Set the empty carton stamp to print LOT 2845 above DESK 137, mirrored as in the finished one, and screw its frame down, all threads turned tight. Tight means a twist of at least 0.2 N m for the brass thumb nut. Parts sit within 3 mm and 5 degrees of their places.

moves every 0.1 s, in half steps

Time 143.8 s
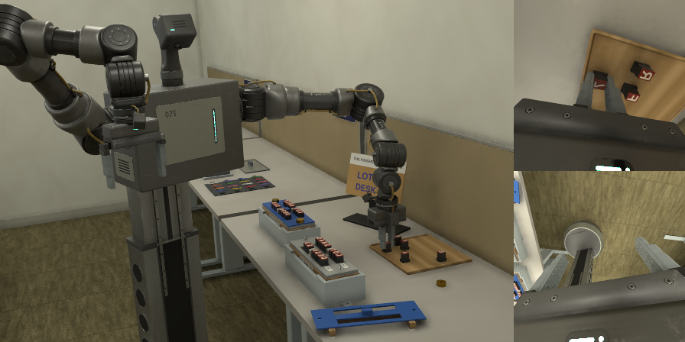C515 R434586556500600500421500439110e372505568 L593685681500600500594500535018e587578729

L500490500
L500476500
L500460500e501474510
Re500502496 L494448499500506500500
L479444492500526500500e499470510
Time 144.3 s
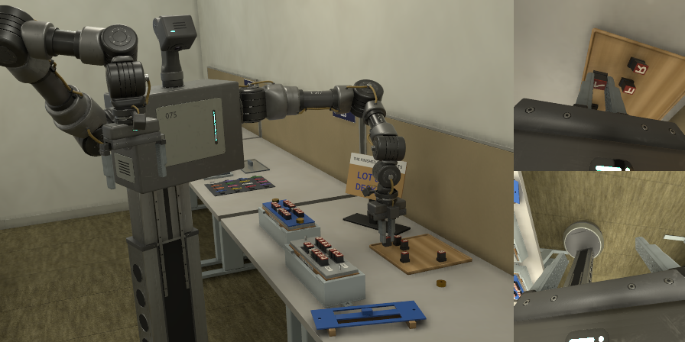C515 R434586556500600500421500439110e372506568 L593678681500600500594500534018e587574730

L460444482500552500500
L440458475502578500500
L431462470500592500500
L427468468500598500500
L429472470500600500500e504480460
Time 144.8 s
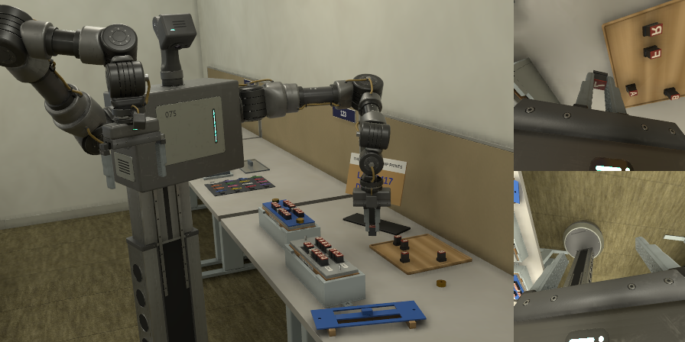C515 R434586556500600500421500439110e372505567 L579667675500600500596499472018e588569728

L435474473502598500500
L436476475502598500500
L437476473500600502500
L439478473500600502500
L441478473500600500500e498482441
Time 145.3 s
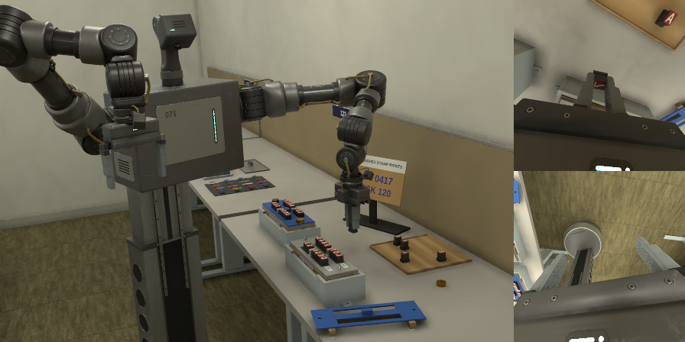C515 R434586556500600500421500439110e372505567 L564661668500600500543500410018e589566716

L438480475500600500500e495480433
L437482473500600500500
L435484473500600500500
L433490473500598500500
L431492472500598500500
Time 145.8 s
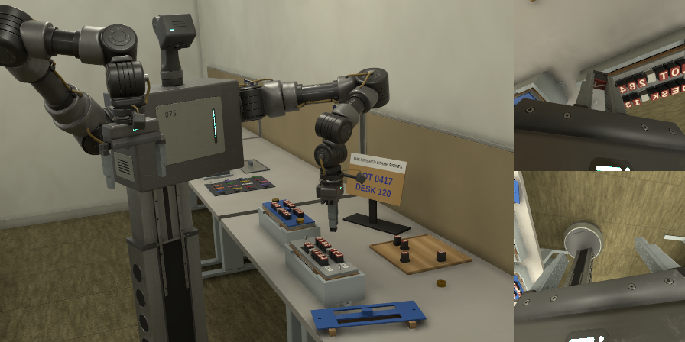C515 R433586556500600500421500439110e372505567 L548657661501600500461500408018e587562699

L429496470502596500500e480496407
L431498470502588500500e472496404
L433502471500576502500e471500414
L442506476500562502500
L456510481500546502500
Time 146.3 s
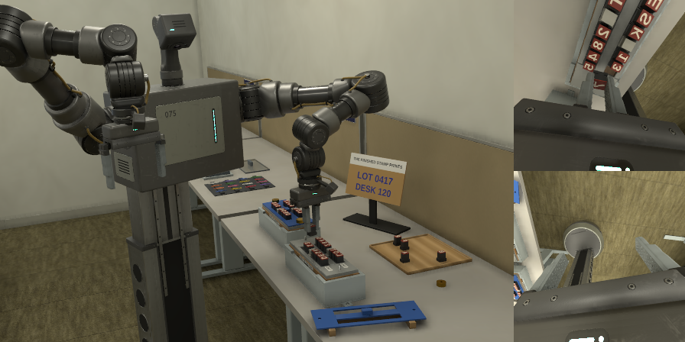C515 R433586556500600500421500439110e372505567 L532657654500600500410500456018e581562678

L467514488500532500500
L483510494500518500500
L492504497
hold
hold
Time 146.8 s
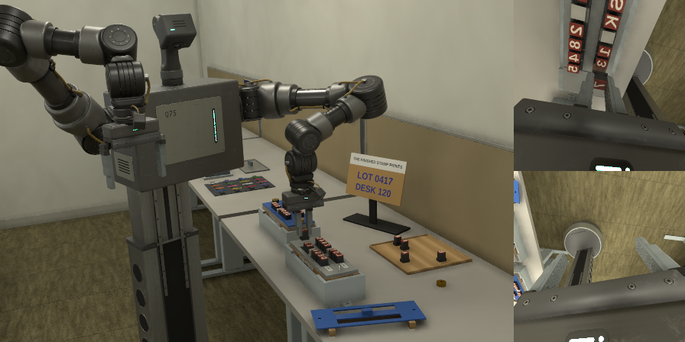C515 R434586556500600500421500439110e372505567 L528659652500600500405500470018e579565672

hold
L502514500498498500500
L502526500
L502532502
L500526500
L500520500
